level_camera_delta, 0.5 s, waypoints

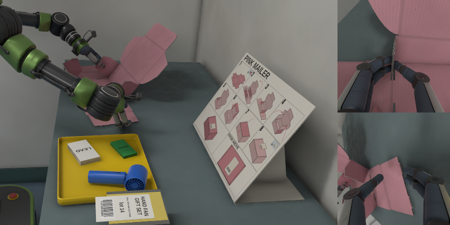R -99 543 1122, 22 73 64, 14 63 -77, 45, tips 0 -31 146, 12 31 147, -12 31 147. L -241 520 1529, 69 69 23, 34 -3 -94, 0, tips 0 5 144, 12 -9 145, -12 -8 147. Base. Camera 584, 4 43 90, 100 -9 0

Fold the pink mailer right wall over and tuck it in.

R493506517500500500499t500500500i500500500m500500500 L498507498499500502500t500478487i500518491m500522488 B500500500
